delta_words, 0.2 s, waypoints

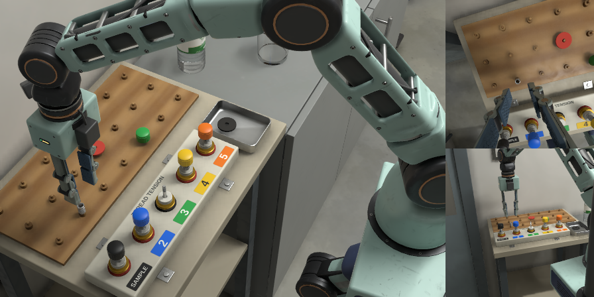R -231 863 670, -1 100 0, 47 0 88, 36. Camera 961, 1 76 65, 100 -1 0

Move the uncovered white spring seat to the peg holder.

R right 32 up 27 away 2 tipaway 0
